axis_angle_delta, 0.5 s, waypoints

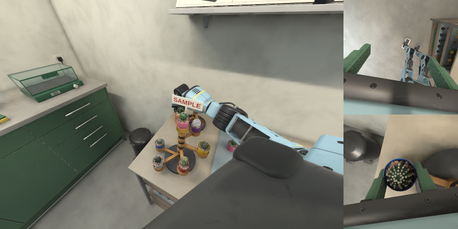R 685 -444 72, 30 -17 -94, -51 -86 -1, 51. L 334 396 420, 0 0 -100, 26 -97 0, 110. Base. Head -32 40. Camera 149 -45 591, 65 -41 -64, -53 -85 0

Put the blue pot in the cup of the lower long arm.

right position: 0.0 0.0 -1.2; rotation: -0.56 -0.54 0.64 0.1; gripper: 3.8
left position: 0.0 0.0 0.0
base: 0.0 0.0 0.0
